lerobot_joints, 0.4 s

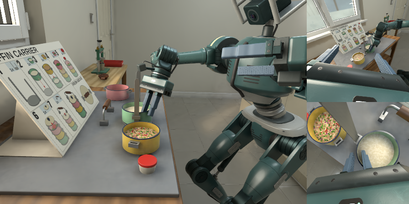R joints 82 19 -76 96 -115 85 48, 521 10 66, 39 20 -90, 44 -90 -1, 22. L joints 28 50 23 112 -71 80 -47, 432 300 281, 55 -82 -17, -80 -45 -40, 110. Torso joints 249. Base. Camera 754 647 349, -35 -87 -34, -93 36 4
{"right_j1.pos": 82.5, "right_j2.pos": 19.0, "right_j3.pos": -75.7, "right_j4.pos": 96.2, "right_j5.pos": -115.4, "right_j6.pos": 84.7, "right_j7.pos": 48.1, "right_grip.pos": 20, "left_j1.pos": 28.4, "left_j2.pos": 49.6, "left_j3.pos": 23.4, "left_j4.pos": 112.4, "left_j5.pos": -71.1, "left_j6.pos": 80.4, "left_j7.pos": -47.0, "left_grip.pos": 100, "t1.pos": 249.1, "forward.pos": 0.0, "left.pos": 0.0, "turn_left.pos": 0.0}

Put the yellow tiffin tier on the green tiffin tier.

{"right_j1.pos": 88.3, "right_j2.pos": 17.8, "right_j3.pos": -71.8, "right_j4.pos": 94.2, "right_j5.pos": -110.0, "right_j6.pos": 89.9, "right_j7.pos": 47.2, "right_grip.pos": 20, "left_j1.pos": 27.7, "left_j2.pos": 52.2, "left_j3.pos": 17.9, "left_j4.pos": 116.7, "left_j5.pos": -80.1, "left_j6.pos": 74.6, "left_j7.pos": -35.8, "left_grip.pos": 81, "t1.pos": 249.1, "forward.pos": -0.1, "left.pos": 0.1, "turn_left.pos": 0.0}
